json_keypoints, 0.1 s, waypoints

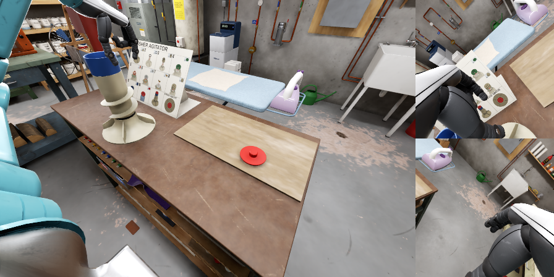R 397 -368 421, 0 0 -100, 100 0 0, 96, tips 15 -12 123, 21 106 124, 4 106 125. L 457 505 305, 0 1 -100, -100 -4 0, 32, tips 15 -14 125, 15 -79 125, 6 -44 74. Base. Head 33 42. Camera 181 46 428, 62 41 -67, 55 -84 0
{"right": {"points": [397.3, -368.0, 541.0, 339.3, -368.0, 421.0, 455.3, -367.9, 421.0], "thumb": [15.1, -12.0, 123.1], "index": [21.2, 105.6, 124.3], "middle": [4.1, 106.3, 125.3]}, "left": {"points": [456.3, 503.0, 424.6, 430.6, 503.6, 304.5, 483.1, 505.6, 304.7], "thumb": [15.2, -13.8, 124.6], "index": [15.2, -78.9, 125.4], "middle": [6.0, -43.6, 74.3]}, "base": [0.0, 0.0, 0.000], "head": [0.577, 0.733]}

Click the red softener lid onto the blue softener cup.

{"right": {"points": [397.4, -368.3, 540.9, 339.4, -368.3, 420.9, 455.4, -368.3, 420.9], "thumb": [15.0, -12.0, 123.1]}, "left": {"points": [463.8, 416.0, 399.1, 440.3, 416.2, 279.1, 487.9, 415.6, 279.2], "thumb": [15.2, -17.4, 124.1], "index": [15.2, -74.7, 124.9], "middle": [5.7, -43.9, 74.1]}, "base": [0.0, 0.2, 0.000], "head": [0.575, 0.732]}
